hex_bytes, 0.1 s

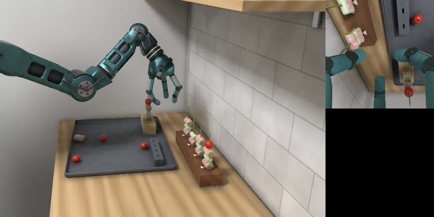R 15 395 1174, 16 98 8, -84 9 53, 49, tips 0 -33 152, 28 16 153, -28 16 153. Base. Camera 587, 0 35 94, 100 -1 0

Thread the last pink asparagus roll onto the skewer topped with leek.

8399557ED7E17D474AAB5800800800800800800800800800800800800
